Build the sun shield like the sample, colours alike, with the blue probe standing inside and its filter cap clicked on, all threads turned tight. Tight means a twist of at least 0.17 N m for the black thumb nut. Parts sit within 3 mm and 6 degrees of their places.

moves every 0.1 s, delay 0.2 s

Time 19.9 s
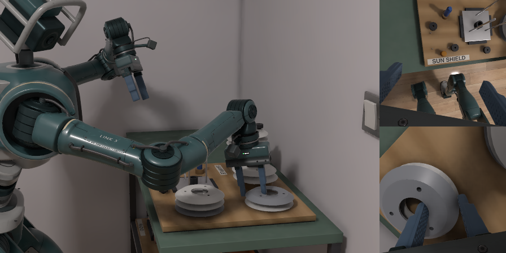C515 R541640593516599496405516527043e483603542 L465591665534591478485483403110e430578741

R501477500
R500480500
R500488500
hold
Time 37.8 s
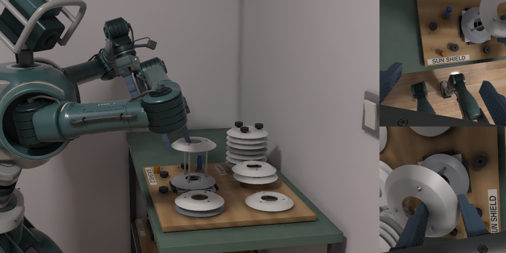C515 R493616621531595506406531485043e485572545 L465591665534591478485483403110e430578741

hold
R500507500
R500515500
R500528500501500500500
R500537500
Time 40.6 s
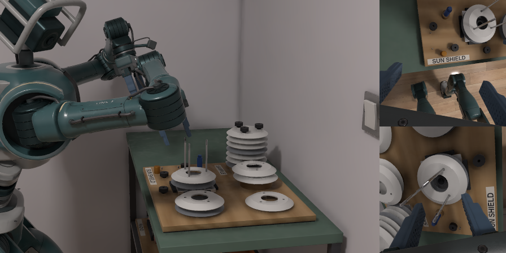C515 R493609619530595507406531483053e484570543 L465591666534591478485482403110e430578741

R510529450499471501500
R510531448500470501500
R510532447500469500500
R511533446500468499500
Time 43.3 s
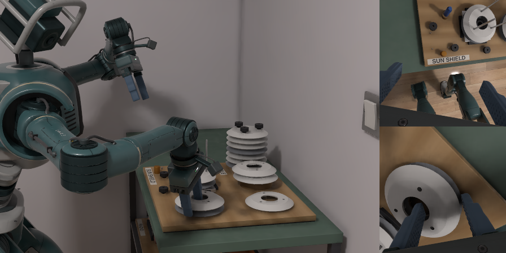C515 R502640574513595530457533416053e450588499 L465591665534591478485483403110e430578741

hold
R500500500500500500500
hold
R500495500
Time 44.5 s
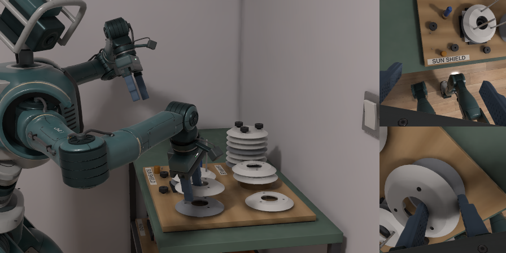C515 R502631574513594530457533416043e450586499 L465591665534591478485483403110e430578741

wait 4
R500491500
R500479500
R500463501500501500500
R500452503499502500500
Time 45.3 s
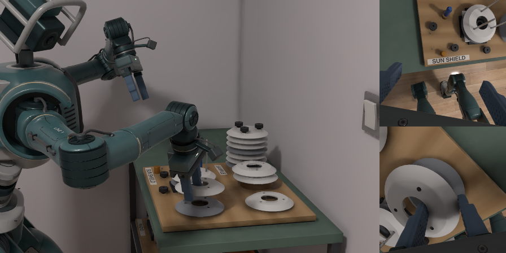C515 R502630574513594530457533416043e450586499 L465591665534591478485483403110e430578741

R498456512499507500500
R495466523499513501500
R492479538499522501500e531486525
R490488548498528501500e538481536
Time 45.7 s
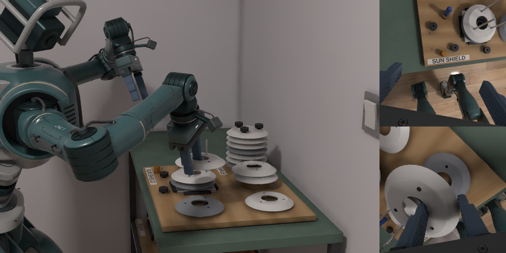C515 R501611578515595529451532419043e457581503 L465591665534591478485483403110e430578741

R489492554499532500500
R489493555500533499500
R489494553501532498500
R490495549502529498500
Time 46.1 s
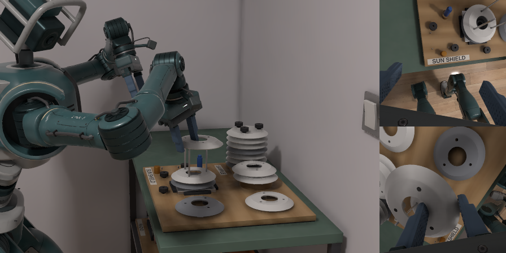C515 R498606595522596519426529439043e470575515 L465591665534591478485483403110e430578741

R492501542502525498500
R493507532502520498500
R496512519502512499500
R498512508501505500500
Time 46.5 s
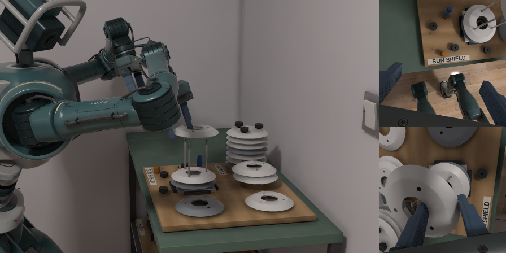C515 R494605616530595508408531474043e482568539 L465591665534591478485483403110e430578741

R500508501
R500503500
hold
hold
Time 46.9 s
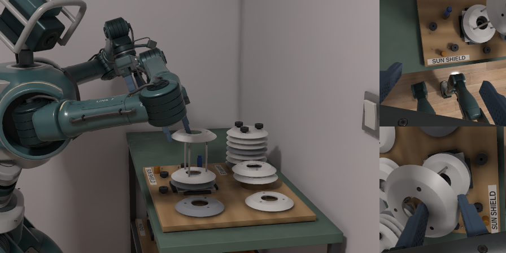C515 R494609621531595506406532485043e485569545 L465591665534591478485483403110e430578741

hold
R500501500
R500503500
R500505500501501500500
R500505500
R499505499
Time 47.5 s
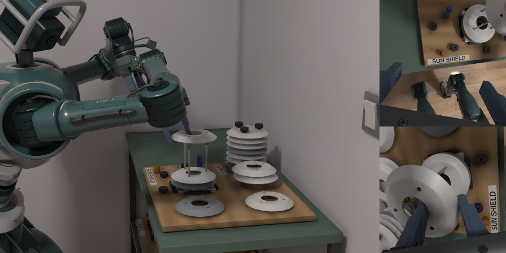C515 R494610621531595506406532485043e485569545 L465591665534591478485483403110e430578741

R499505500
R500506500
R500506500
R500506500
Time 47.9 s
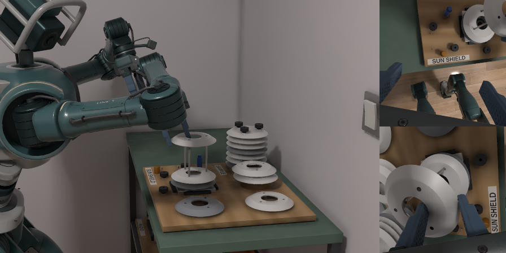C515 R493613621531595506406532486043e485571544 L465591665534591478485483403110e430578741

R500505500
R500505500
R500504500
hold
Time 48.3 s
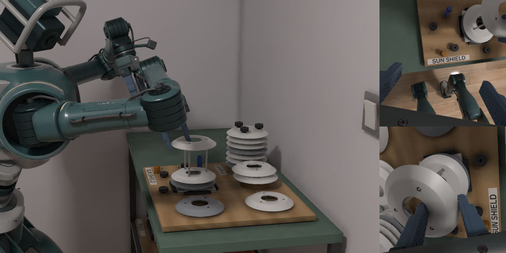C515 R493615621531595506406532486043e485572544 L465591665534591478485483403110e430578741

hold
R500500500
hold
R500501500
R500506500
R500512500
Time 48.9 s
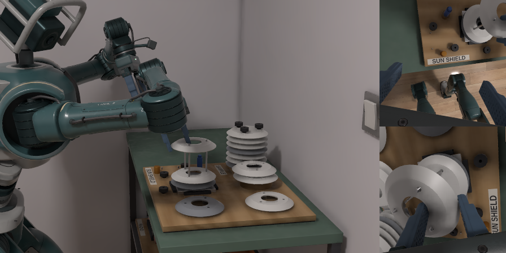C515 R493616621531595506406532486043e485572544 L465591665534591478485483403110e430578741

R500523500500499500500e501509497
R500532500e501512498
R500532500
R500529500
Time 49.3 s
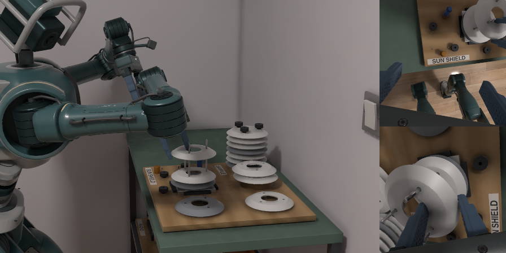C515 R494625621531595506406532485043e485576544 L465591665534591478485483403110e430578741

R500519500
R500510500
hold
R499500501500500500510
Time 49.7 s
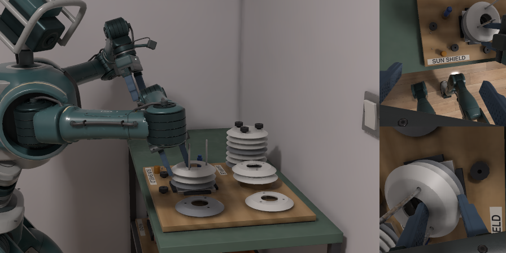C515 R494634621531595506406532486043e486580544 L465591665534591478485483403110e430578741

hold
R500500500
hold
hold
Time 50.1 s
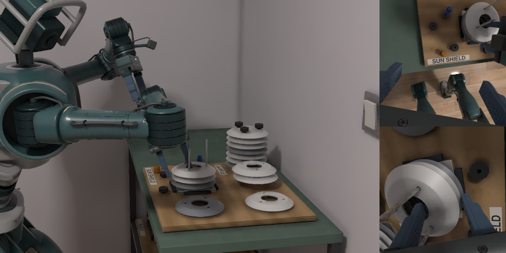C515 R493634621531595506406532486053e486580544 L465591665534591478485483403110e430578741

hold
R499494500
R498487499
R497474499
R498463499
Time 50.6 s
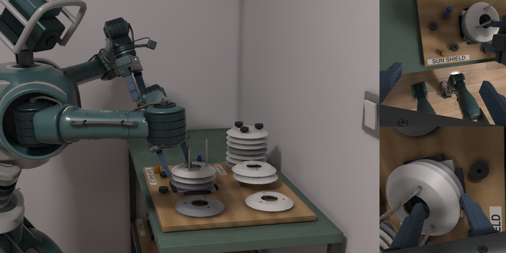C515 R493631621531595506406532486053e486579544 L465591665534591478485483403110e430578741

R499453500
R500451498499499500500
R503462489498494501500
R505477478497488502500
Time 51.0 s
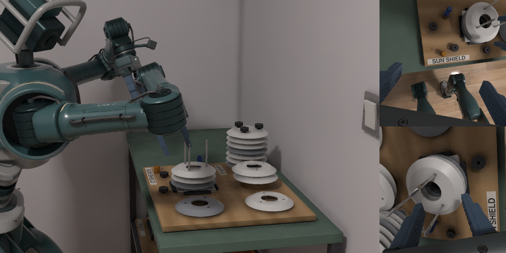C515 R492613620531595507406532485053e485571544 L465591665534591478485483403110e430578741

R508499464495481504500
R510515455494475505500
R510523452495472506500
R510524453496473506500
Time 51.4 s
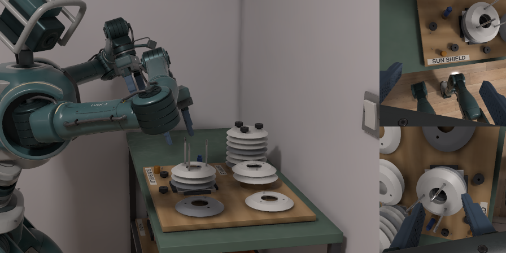C515 R494609610526596508411527464053e481570535 L465591665534591478485482403110e430578741

R510523455496473505500e472515459
R510524455496473504500e471512464
R510525455497473504500
R509527458498475505500
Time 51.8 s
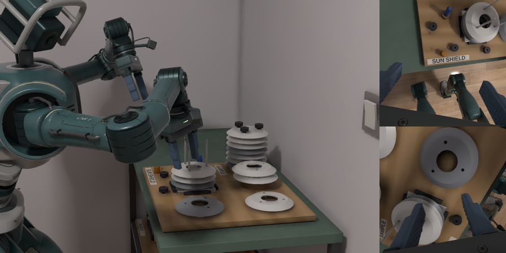C515 R499620587513598512433518428053e467580512 L465591665534591478485482403110e430578741

R506530470499482503500
R503531482499489502500
R502525493500494501500
R501516498500498500500
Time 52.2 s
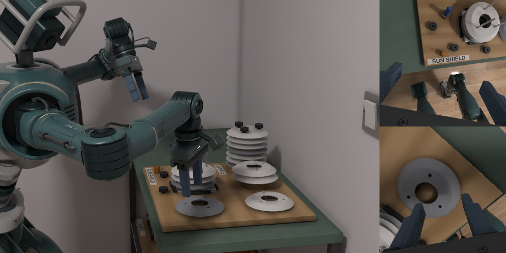C515 R501633574505599513454514412053e458585504 L465591665534591478485482403110e430578741

R500508500
hold
hold
hold
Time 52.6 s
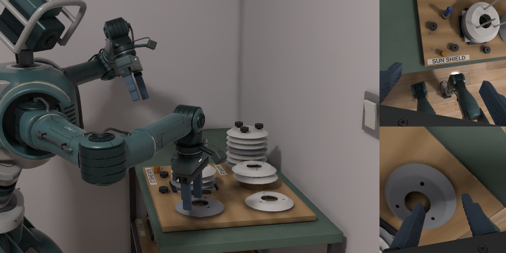C515 R501637573505599514456514411053e458586504 L465591665534591478485483403110e430578741

hold
hold
hold
R500499500
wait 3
R500504501
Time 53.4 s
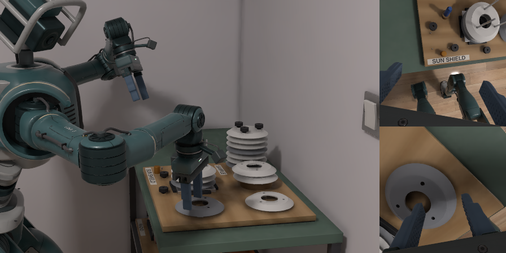C515 R501637573505599513456514411053e458586504 L465591665534591478485483403110e430578741

R500508501
R501512502
R501513502
R500512502
R500509501
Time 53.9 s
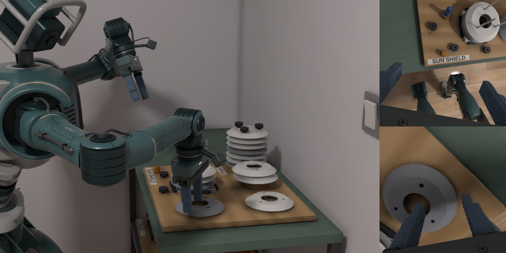C515 R501641574505599513456514411053e458587504 L465591665534591478485483403110e430578741

R500505501
hold
hold
R500500500500501500475
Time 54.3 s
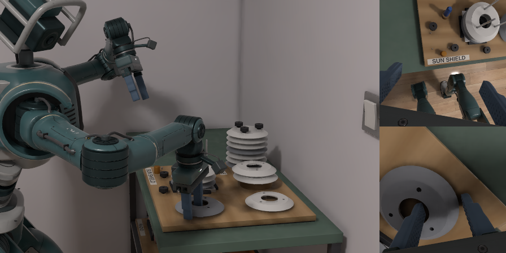C515 R501644574505599513456514411053e459588504 L465591665534591478485483403110e430578741

hold
R500500500500500500500
hold
R500498500
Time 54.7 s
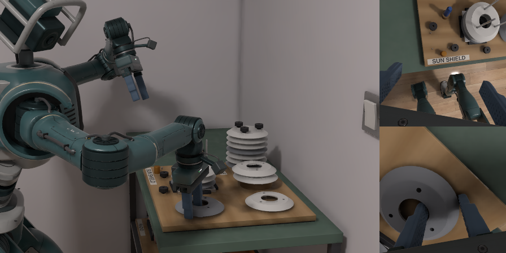C515 R501644574505599513455514412043e459588504 L465591665534591478485483403110e430578741

R500490500
R500482500
R500479500
R500481500
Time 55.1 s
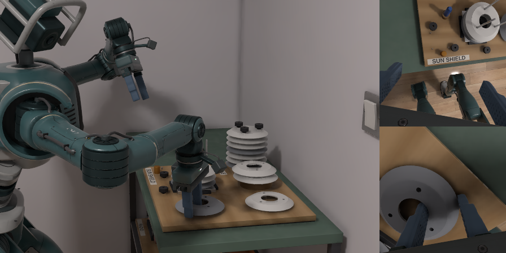C515 R501641574505599513455514412043e459587504 L465591665534591478485483403110e430578741

R500488500
hold
hold
hold
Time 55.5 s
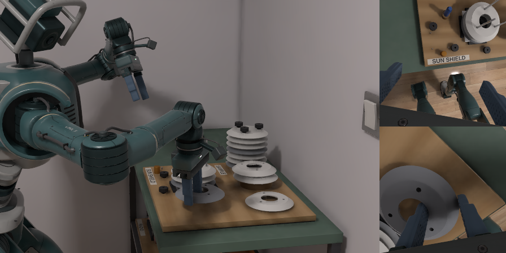C515 R501635574505599513455514412043e459586505 L465591665534591478485483403110e430578741

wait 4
R500493500
R500483499
R500468500e501489502
R500457500499501500500e504486503
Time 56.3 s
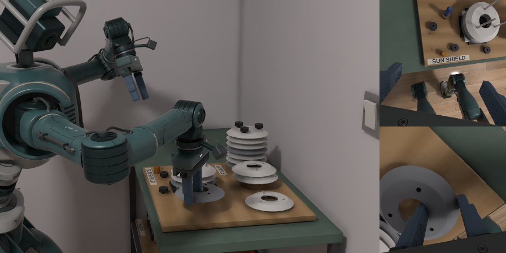C515 R501633574505599513455514412043e459585505 L465591665534591478485483403110e430578741

R499451505499503500500e508483507
R498453511499506500500
R495465524499514500500
R492480537499522501500
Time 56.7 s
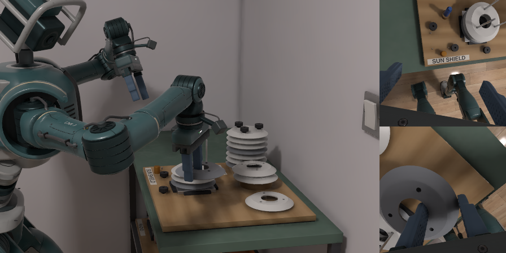C515 R501618575505599513454514412043e461580506 L465591665534591478485483403110e430578741

R490491548500528501500
R489496554500531500500
R488499557500533499500e528483548
R487499558501534499500e524481552
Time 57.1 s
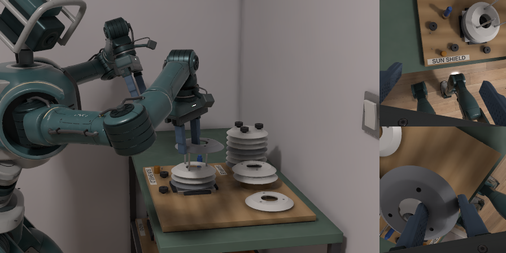C515 R499607589507599510431512429043e471574517 L465591665534591478485483403110e430578741

R489501552501531499500
R491504542501526499500
R494506528501517499500
R497506514501509500500
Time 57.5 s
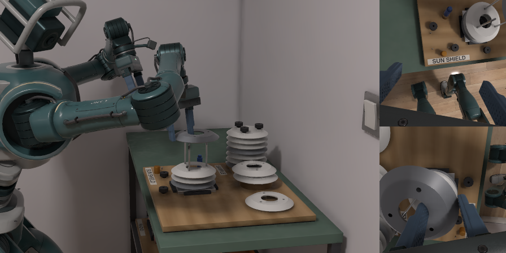C515 R494607615511599503405512472043e483567543 L465591665534591478485483403110e430578741

R499504505501504500500
hold
hold
hold
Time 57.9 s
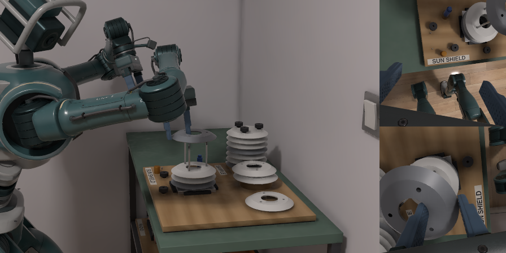C515 R493609621512599503402512484043e484567546 L465591665534591478485483403110e430578741

R500501500
R500502500501499500500
R500504500
R500505499
R500505500
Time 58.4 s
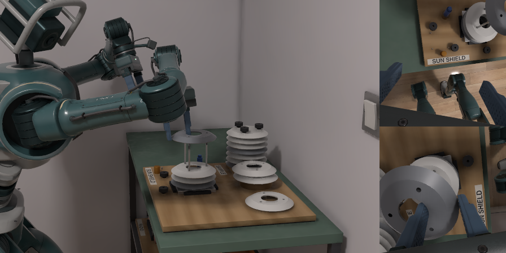C515 R493610621512599504402512484043e484567546 L465591665534591478485483403110e430578741

R500505500
R500505500
R500505500
R500505500
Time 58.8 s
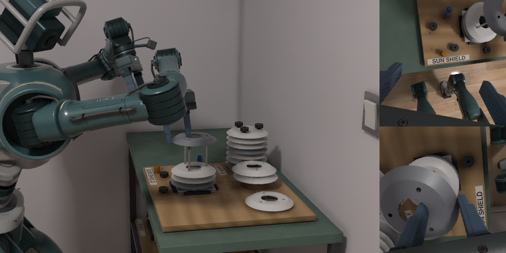C515 R493612621512599504402512484043e485568545 L465591665534591478485483403110e430578741

R500506500
R500505500
R500505500
hold
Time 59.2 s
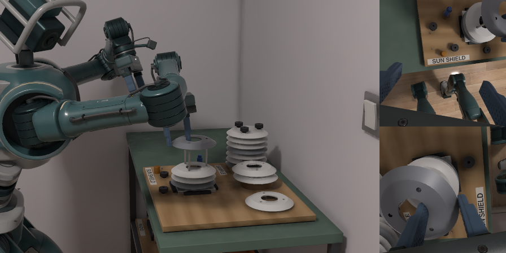C515 R493614621512599504402512484043e485570545 L465591665534591478485483403110e430578741

hold
R500500500
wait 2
R500508500
R499517500
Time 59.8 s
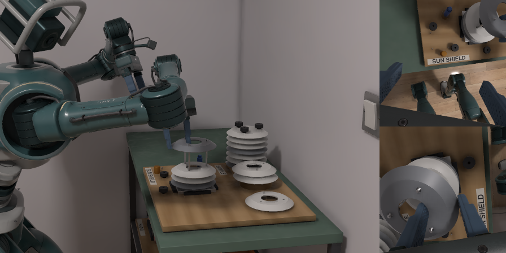C515 R493615621512599504402512484043e485570545 L465591665534591478485483403110e430578741

R499527500
R500531500
R500525500
R500514500
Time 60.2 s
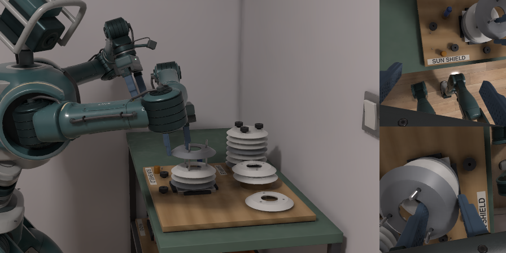C515 R493624621512599503402512484042e486575545 L465591665534591478485483403110e430578741

R500505500
R500501500500501501510
hold
R500500501500500500500
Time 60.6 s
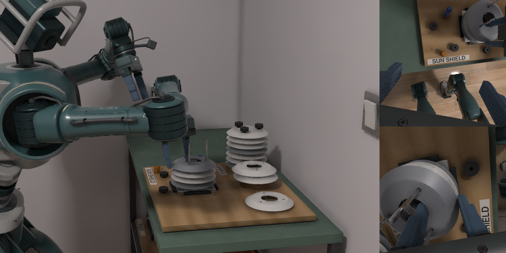C515 R493629621512599503402512484042e486577545 L465591665534591478485483403110e430578741

hold
R500500500
hold
hold
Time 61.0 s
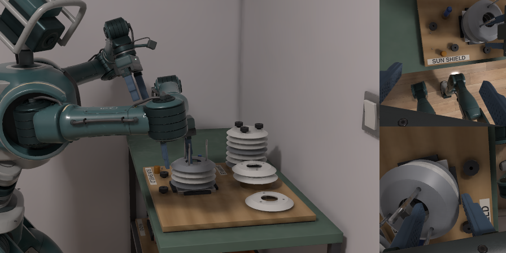C515 R493629621512599503402512484052e486577545 L465591665534591478485483403110e430578741

hold
R500495500 L502507498501500500500
R499488500 L504515495502501500460
R499472500 L507527491503503500460
R500457499e496475500 L510537488505504500460
R501447499 L512544486506504501460
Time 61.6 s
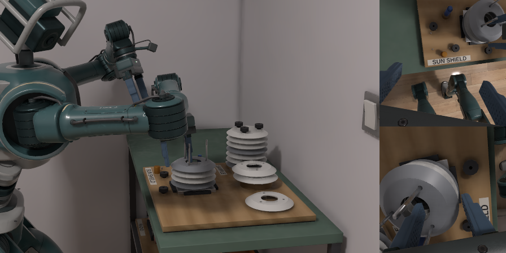C515 R493627621512599503402512484052e486576545 L466594664534592479484484403110e431579740

R505448497500502500500 L513547485506504501460
R515464492500505500500 L514548485506504501460
R528486485499507500500 L514547486506504501460
R542507477499511501500 L512544487505504501467
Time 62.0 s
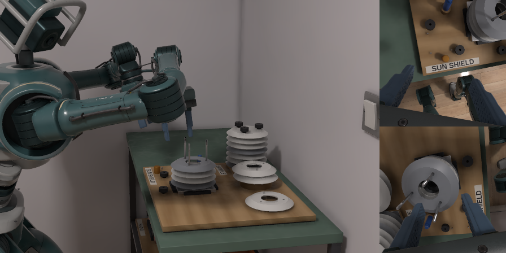C515 R494605620512599504402512486052e483564545 L471615658532594486478493403070e438589734

R552521473500514500500 L509539489504503500500
R554527472500514500500 L506528493502502500500
R551526473499513499500 L503517497501501500500
R549525474499512499500
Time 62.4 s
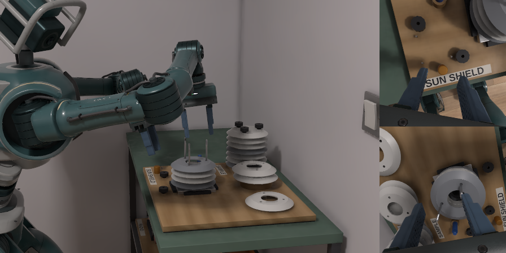C515 R512608610511599501401511503052e483569540 L476632653531595491473500404034e442597729

R548525475500512499500 L500502500
R543527478500511499500
R535530482500508499500
R521536490500505499500
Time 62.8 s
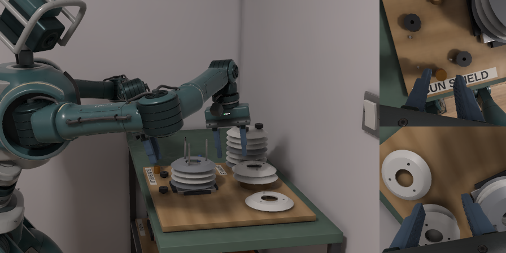C515 R532619598511599498403512520052e484575539 L476635653531595491473500404032e442598729

R510540495
R503533498
R501521500500500499500
R500510501
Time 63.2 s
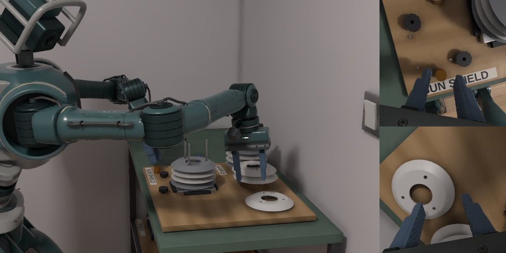C515 R540634593512599497404512526052e484582539 L476635653530595491473500404032e442598729

hold
hold
hold
L500502500
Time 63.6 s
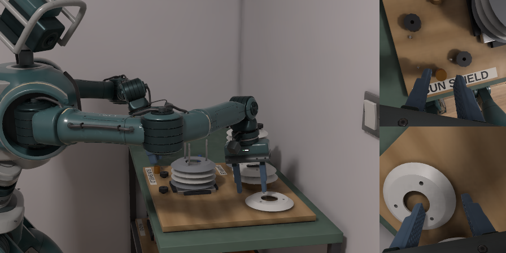C515 R540638593513599497404513526052e484583539 L476635653530595491473500404032e442598729

L500505500
L500510500
L500512501
L500510501e498501501
L501507500
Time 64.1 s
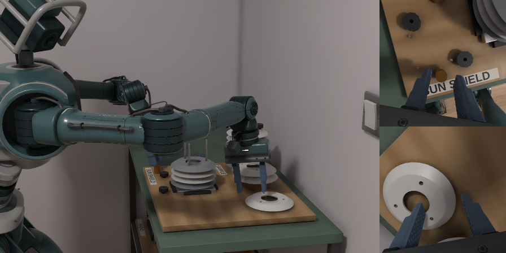C515 R540638593513599497404513526052e484583539 L476637653531595491473500404032e442599729

hold
L500502500
hold
L499500500500500500468
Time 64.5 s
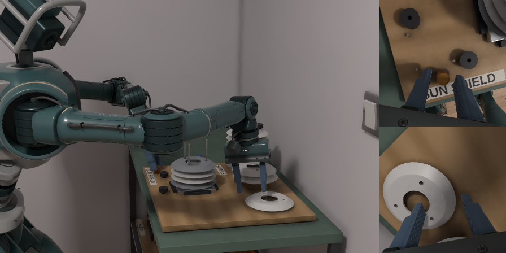C515 R540638593513599497404513526052e484583539 L477641653530595491473500404032e441600729

hold
hold
hold
hold
hold
